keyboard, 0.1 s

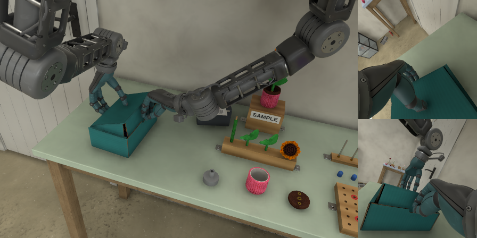R -75 575 761, -49 85 17, -61 -48 63, 0, tips 14 42 124, 21 51 125, 4 50 124, -13 51 122. L -184 572 808, 45 88 -17, 85 -48 -21, 64, tips 15 -7 125, 21 -84 125, 4 -86 125, -12 -86 121. Base. Camera 1452, 3 61 79, 100 -5 0

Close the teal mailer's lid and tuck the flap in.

R> d1 r1 L> x16
